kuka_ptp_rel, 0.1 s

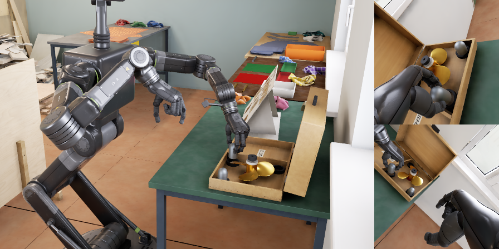R joints 71 63 -38 132 75 -96 45, 392 -237 1082, 0 0 -100, 97 23 0, 41, tips 15 8 124, 15 85 126, 6 43 74, -10 40 66, -21 39 60. L joints 83 34 -91 93 67 -49 24, 540 60 881, -1 0 -100, -75 66 0, 29, tips 15 -23 125, 24 -67 126, 6 -67 125, -10 -43 56, -22 -42 51. Torso joints 284. Base. Camera 875 -1418 1556, -32 88 -36, 94 34 2

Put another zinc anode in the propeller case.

R: GRIP(41.3)
L: PTP_REL {A1 -0.20, A2 -0.02, A3 -0.05, A4 -0.09, A5 -0.18, A6 0.17, A7 0.00}
L: GRIP(14.2)
